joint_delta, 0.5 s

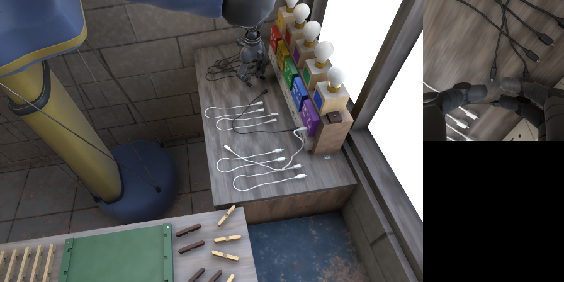R joints 77 36 -110 94 -64 -13 130, 724 -208 841, 0 -1 -100, 96 30 0, 17, tips 0 -20 158, 15 19 160, -15 19 160. Torso joints 908. Camera 296 -1047 1683, 14 57 -81, 93 -36 -10

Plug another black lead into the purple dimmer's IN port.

R477456479473505462523503t500498500i500502499m500501500 T501
